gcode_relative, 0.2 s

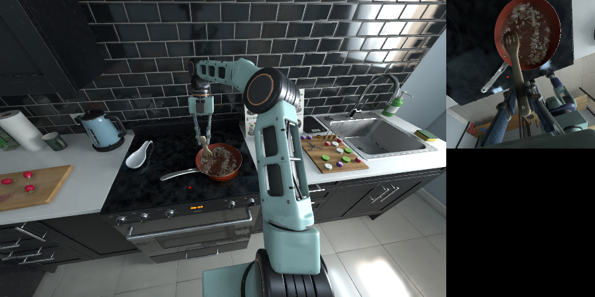R 549 130 238, -29 5 -96, -13 -99 -1, 23. Base. Camera 3 122 671, 74 -11 -67, -14 -99 0

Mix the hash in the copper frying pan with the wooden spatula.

G91 G1 X-20.1 Y13.0 Z6.4 A0.4 B3.2 C-0.5 S0.0
